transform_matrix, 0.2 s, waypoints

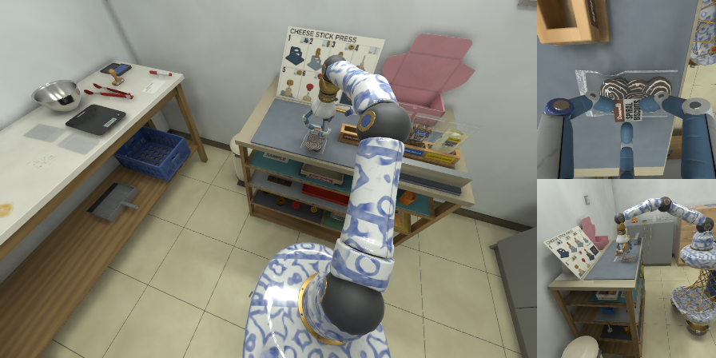R 667 -23 859, 1 0 -100, -64 77 0, 37, tips 0 -26 133, 24 14 132, -23 14 133. Base. Camera 12 154 1437, 58 2 -82, 4 -100 0
matrix: -0.771 -0.636 0.007 0.667 -0.636 0.771 0.003 -0.023 -0.007 -0.002 -1.000 0.859; gripper: 0.037; thumb: 0.000 -0.026 0.133; index: 0.024 0.014 0.132; middle: -0.023 0.014 0.133
base: 0.000 0.000 0.000

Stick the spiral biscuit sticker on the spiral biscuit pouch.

matrix: -0.786 -0.618 -0.016 0.670 -0.618 0.784 0.045 -0.025 -0.016 0.045 -0.999 0.843; gripper: 0.036; thumb: 0.000 -0.026 0.131; index: 0.023 0.013 0.132; middle: -0.023 0.013 0.133
